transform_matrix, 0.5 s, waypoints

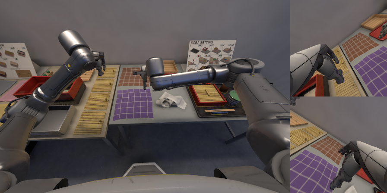R 638 -15 1006, 10 14 -98, 99 5 10, 104, tips 9 -10 133, 25 113 135, 6 113 135, -11 113 132. L 644 221 1082, 0 0 -100, -100 2 0, 12, tips 16 -31 122, 18 -71 124, 7 -47 80, -11 -43 71. Base. Head -3 50. Camera 133 -3 1451, 64 -3 -77, -5 -100 0
right matrix: -0.063 0.993 0.097 0.638 0.988 0.048 0.143 -0.015 0.138 0.105 -0.985 1.006; gripper: 0.104; thumb: 0.009 -0.010 0.133; index: 0.025 0.113 0.135; middle: 0.006 0.113 0.135; ring: -0.011 0.113 0.132
left matrix: -0.019 -1.000 0.000 0.644 -1.000 0.019 -0.002 0.221 0.002 0.000 -1.000 1.082; gripper: 0.012; thumb: 0.016 -0.031 0.122; index: 0.018 -0.071 0.124; middle: 0.007 -0.047 0.080; ring: -0.011 -0.043 0.071
base: 0.000 0.000 0.000
head: -0.051 0.873

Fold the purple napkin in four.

right matrix: -0.002 1.000 0.002 0.604 1.000 0.002 0.004 -0.030 0.004 0.002 -1.000 0.984; thumb: 0.008 -0.010 0.134; index: 0.025 0.112 0.135; middle: 0.007 0.113 0.135
left matrix: -0.019 -1.000 0.000 0.644 -1.000 0.019 -0.003 0.221 0.003 0.000 -1.000 1.082; gripper: 0.013; thumb: 0.017 -0.030 0.122
head: -0.050 0.873
